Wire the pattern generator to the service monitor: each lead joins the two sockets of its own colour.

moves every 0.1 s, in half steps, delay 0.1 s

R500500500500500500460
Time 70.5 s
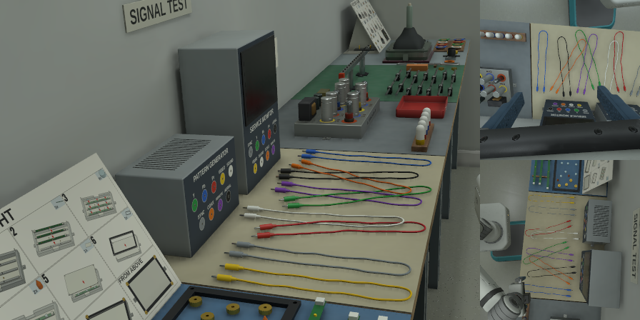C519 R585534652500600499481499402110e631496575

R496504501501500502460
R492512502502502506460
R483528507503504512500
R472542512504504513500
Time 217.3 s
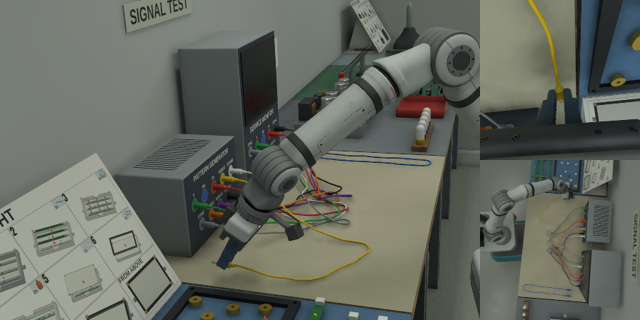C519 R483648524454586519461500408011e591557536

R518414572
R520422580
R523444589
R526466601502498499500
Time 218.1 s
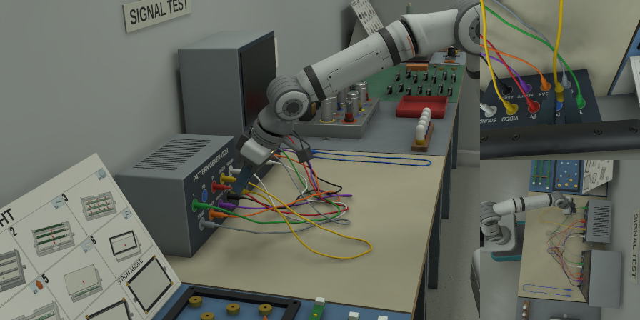C519 R492626560453586519462500407011e608547551

R528500610
R528500610
R528498610502498499500
R528498610
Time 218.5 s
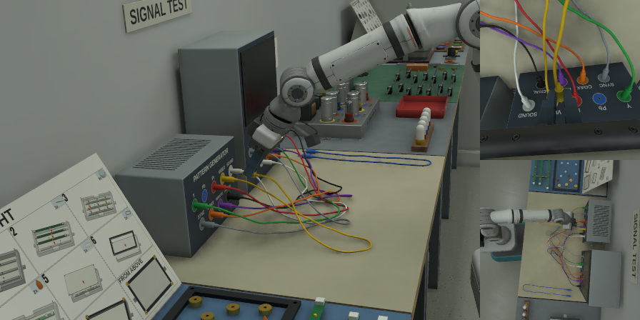C519 R498626584452586518463499407011e613545558

R528500610
R527500611
R527500611
R528500610500498500500
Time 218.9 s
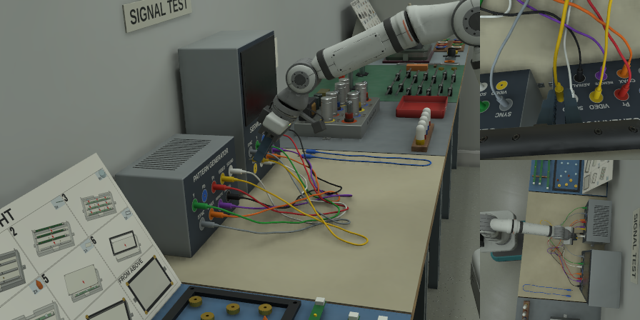C519 R503626607452586518464500407011e614546565

R528500608
R527502605
R523512589502500501500
R517524568
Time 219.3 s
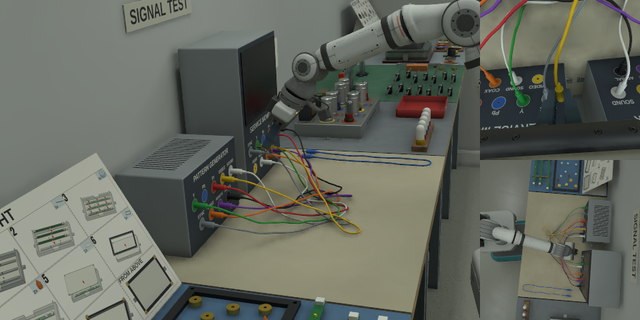C519 R509626630452586517465499406011e613547573

R509540541502500499500
R501554518
R494566508
R487568506
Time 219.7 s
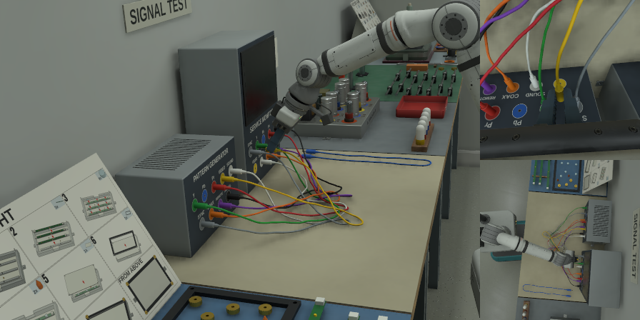C519 R511634640452586518466500406011e610550578

R487554506
R490534503
R496514501
hold
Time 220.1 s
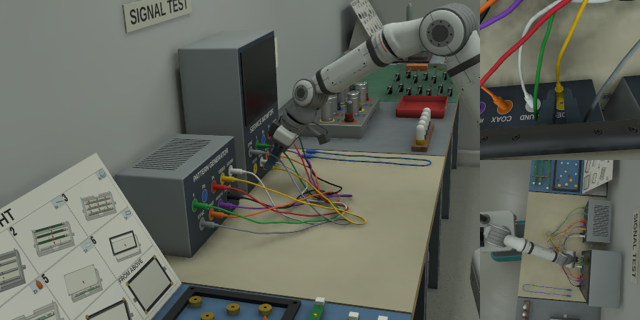C519 R509646641452586518465500406011e605553582

hold
hold
R496498501499502498500
R493498504498504494500
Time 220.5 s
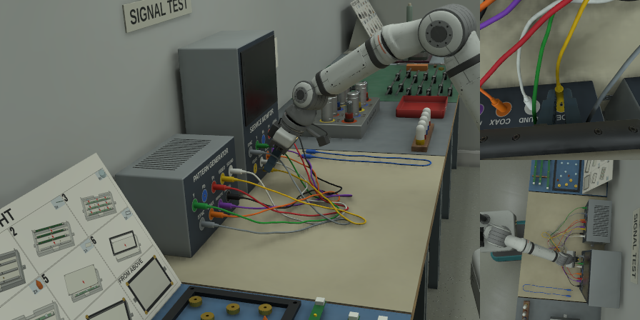C519 R509646641452586518465500406011e604553582

R489500505
R487498506
R487498504
R483498505
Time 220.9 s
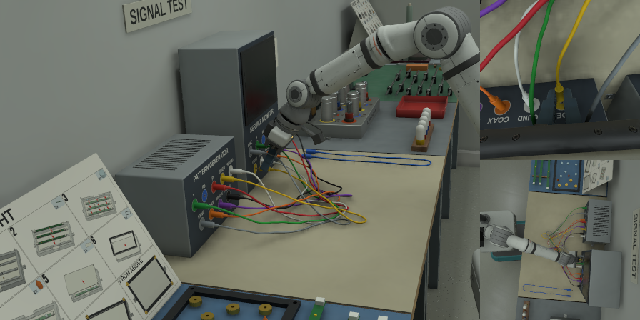C519 R506646642455587518464500407011e602555583

R481498505
R481498505
R481498507
R477500508
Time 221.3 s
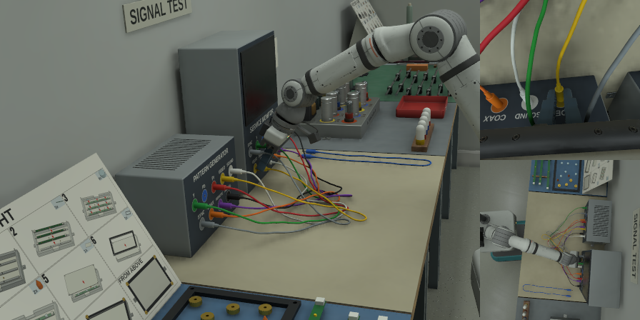C519 R504646643456588518464500407011e600556584

hold
hold
R492498502
R500498500
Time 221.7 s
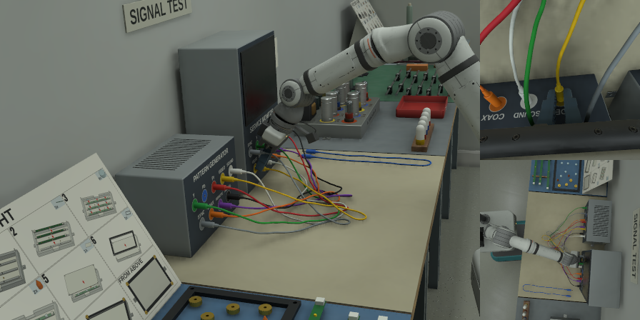C519 R504646643456588517464500407011e599557584

R502498499501500504500
hold
hold
R501498498501500502510
R502498499501500502505
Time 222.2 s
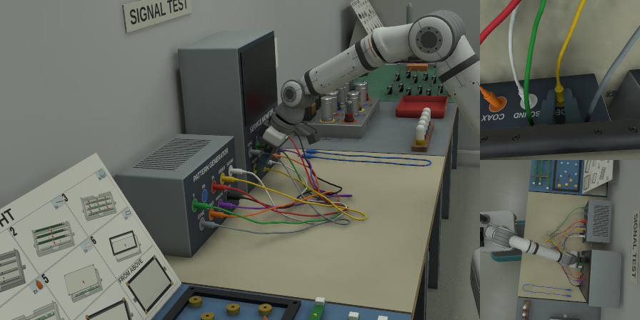C519 R504646643455587518464500407011e600556584

R502498499500500500500
hold
hold
hold
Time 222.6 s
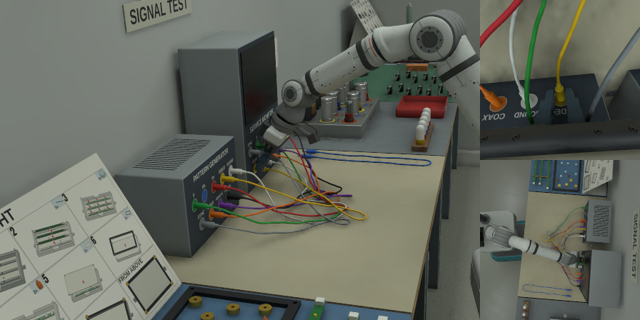C519 R504646643454587518464500407016e600556584

R505490496
R513478494
R523454492
R528436490
R523428494
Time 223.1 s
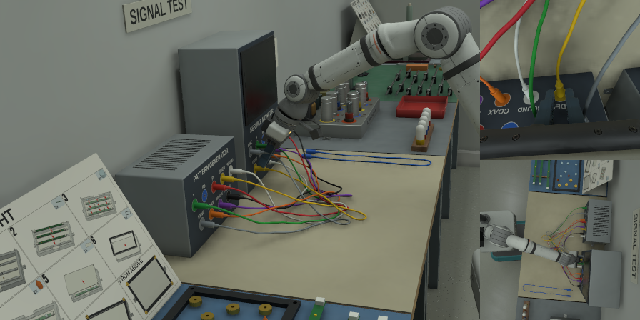C519 R506641642454587518464500407016e603554582

R517434502500500500507
R518448522
R527462544
R540480568
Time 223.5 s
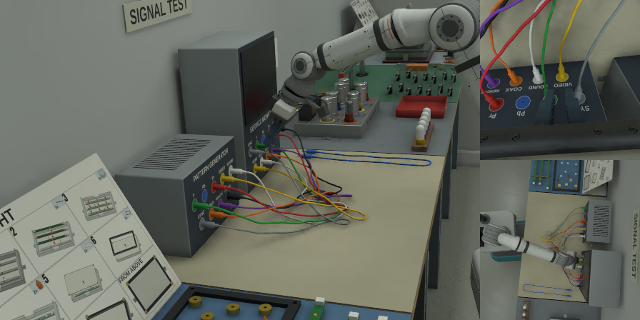C519 R511628643454587518464500407017e609550579

R551492586500502500500
R558496598
R559498600
R559500600
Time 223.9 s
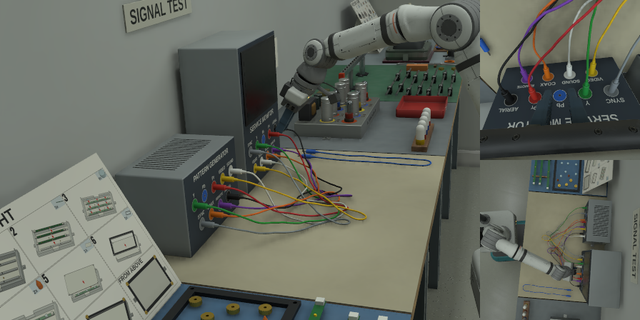C519 R521625660454587518463500407023e612551585

R558504596
R551518586
R541536572501502502500
R528564557
